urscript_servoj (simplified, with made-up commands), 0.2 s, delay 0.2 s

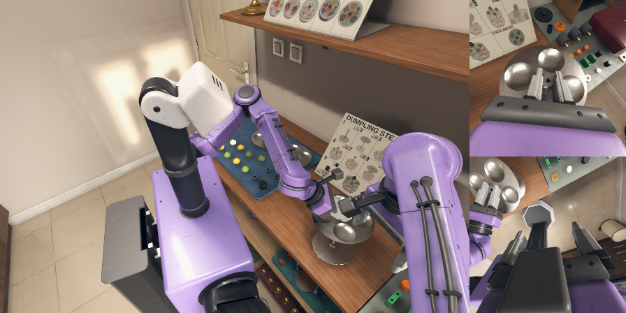R joints 152 53 67 112 0 -131 103, 369 -209 398, 0 0 -100, 0 -100 0, 94. L joints 113 27 73 127 31 76 68, 464 -35 212, 68 -31 -67, -42 -91 0, 23. Torso joints 766. Base. Camera 67 -373 863, 18 73 -66, 94 -32 -10
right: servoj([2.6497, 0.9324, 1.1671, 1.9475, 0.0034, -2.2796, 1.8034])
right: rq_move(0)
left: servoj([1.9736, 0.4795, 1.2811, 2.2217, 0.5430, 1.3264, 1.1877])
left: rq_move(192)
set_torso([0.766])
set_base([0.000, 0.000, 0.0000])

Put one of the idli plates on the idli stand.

right: servoj([2.6498, 0.9337, 1.1668, 1.9480, 0.0033, -2.2801, 1.8032])
left: servoj([1.9330, 0.4629, 1.2397, 2.2196, 0.4677, 1.3179, 1.2330])
left: rq_move(255)
set_base([0.000, 0.000, 0.0002])
